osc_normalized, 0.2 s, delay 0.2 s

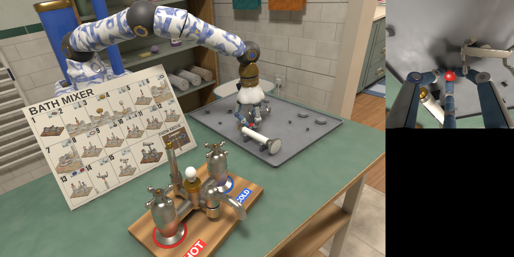R 528 398 22, 6 0 -100, 76 65 5, 20, tips 0 -18 146, 17 10 146, -15 8 146. Base. Camera 1069 -164 498, -74 43 -52, 57 81 -13

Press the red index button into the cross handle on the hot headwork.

[-0.002, -0.001, 0.078, 0.000, 0.000, 0.000, 0.92, 0.000, 0.000, 0.000, 0.000, 0.000, 0.000, 0.000, 0.000, 0.000, 0.000, 0.000, 0.000]
